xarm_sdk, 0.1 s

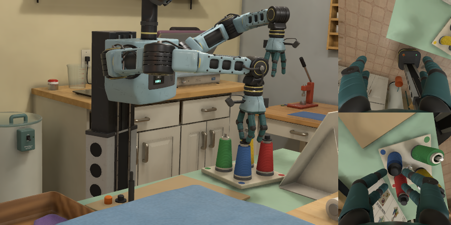R 531 -147 153, 0 0 -100, -74 67 0, 29, tips 19 -23 131, 19 23 131, -19 23 131, -19 -22 131. L 449 299 315, 0 0 -100, 0 -100 0, 112, tips 19 66 131, 19 -66 131, -19 -66 131, -19 66 131. Base. Camera 1075 -1655 524, -48 86 -19, 87 49 3
right.set_servo_cartesian([531.0, -147.5, 153.3, -180.0, 0.2, -132.0])
right.set_gripper_position(223)
right.move_thumb(18.7, -22.6, 130.9)
right.move_index(18.6, 22.8, 131.3)
right.move_middle(-18.6, 22.8, 130.7)
right.move_ring(-18.6, -22.5, 130.8)
left.set_servo_cartesian([448.7, 299.4, 315.4, 179.9, 0.1, 0.0])
left.set_gripper_position(850)
left.move_thumb(18.6, 66.1, 131.0)
left.move_index(18.6, -66.1, 131.0)
left.move_middle(-18.6, -66.1, 131.0)
left.move_ring(-18.6, 66.1, 131.0)
base.move(0.0, 0.0, 0.0)

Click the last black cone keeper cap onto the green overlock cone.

right.set_servo_cartesian([522.9, -160.4, 180.7, -180.0, 0.3, -132.0])
right.set_gripper_position(227)
right.move_thumb(18.7, -23.2, 130.8)
right.move_index(18.6, 22.9, 131.3)
right.move_middle(-18.6, 23.7, 130.9)
right.move_ring(-18.6, -23.1, 131.0)
left.set_servo_cartesian([448.7, 299.3, 315.5, 180.0, 0.1, 0.0])
base.move(0.1, 0.2, 0.0)
